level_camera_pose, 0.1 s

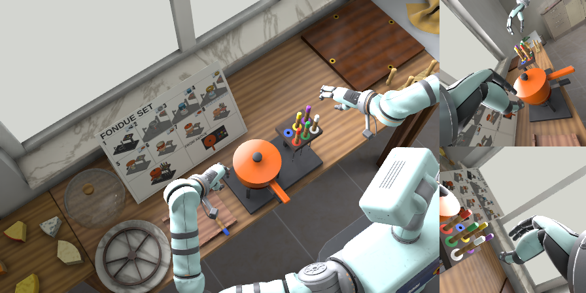R 259 1238 741, -27 89 36, -79 -42 44, 38, tips 12 14 104, 18 64 105, 3 65 106. L -46 1305 531, 25 96 14, -47 25 -85, 10, tips 13 -24 105, 12 -55 106, 5 -37 62. Base. Camera 1558, -4 90 44, 100 5 0
R565809435473589536421458544038t500500500i500500500m500500500 L489826383525596514453525415010t500500500i500500500m500500500 B500500500

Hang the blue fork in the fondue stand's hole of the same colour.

Ri500501500 L484831378514597521444525421010
